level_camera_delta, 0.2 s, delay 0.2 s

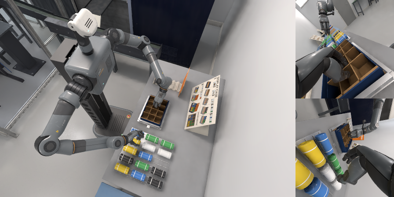R -38 1142 285, 60 76 -24, 37 0 93, 50, tips 17 14 124, 27 80 125, 6 80 125, -13 41 67. L 97 1218 613, -3 99 -11, 45 11 89, 16, tips 17 -31 123, 25 -63 124, 6 -63 124, -13 -40 66. Base. Camera 1275, 2 88 48, 100 -2 0

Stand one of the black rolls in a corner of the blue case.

R427513446499499500499t500499500i500500500m500500500r500500500 L500457506498494500504t500502500i500498500m500498500r500500501
